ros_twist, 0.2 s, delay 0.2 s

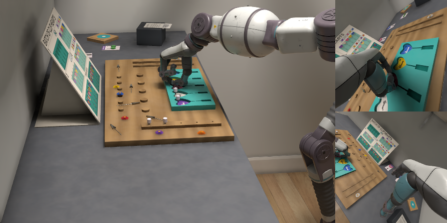R 537 -546 283, 0 0 -100, 100 0 0, 119, tips 21 -14 152, 30 130 154, 6 130 155. L 707 -173 34, 15 1 -99, -46 88 -7, 2, tips 24 -42 133, 27 -72 135, 9 -56 79. Camera 1542 1374 696, -43 -81 -40, -88 47 0

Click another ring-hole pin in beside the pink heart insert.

right_twist: {linear: {x: 0.000, y: 0.000, z: 0.000}, angular: {x: 0.00, y: 0.00, z: 0.00}}
right_gripper: {position: 0.119}
right_thumb: {thumb_x: 0.000, thumb_y: 0.000, thumb_z: 0.000}
right_index: {index_x: 0.000, index_y: 0.000, index_z: 0.000}
right_middle: {middle_x: 0.000, middle_y: 0.000, middle_z: 0.000}
left_twist: {linear: {x: -0.001, y: 0.000, z: 0.004}, angular: {x: 0.00, y: 0.00, z: 0.00}}
left_gripper: {position: 0.014}
left_thumb: {thumb_x: 0.000, thumb_y: -0.014, thumb_z: -0.001}
left_index: {index_x: 0.003, index_y: 0.001, index_z: -0.001}
left_middle: {middle_x: 0.000, middle_y: 0.001, middle_z: 0.025}
